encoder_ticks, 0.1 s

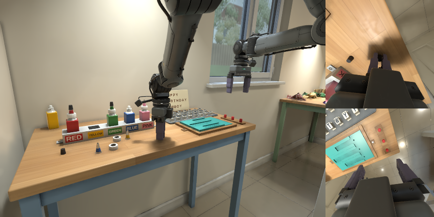R joints -38 -1 2 131 -2 -94 0, 219 -250 180, 0 0 -100, 0 -100 0, 94. L joints -44 -1 -11 106 18 -62 -130, 126 192 17, 0 0 -100, -86 51 0, 14. Torso joints 691. Base. Camera -459 378 269, 93 -30 -22, -31 -95 2
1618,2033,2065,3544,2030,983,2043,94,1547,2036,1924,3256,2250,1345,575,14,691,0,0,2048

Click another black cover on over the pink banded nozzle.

1618,2033,2065,3542,2030,984,2043,94,1525,2017,1918,3323,2324,1308,591,8,692,0,0,2048
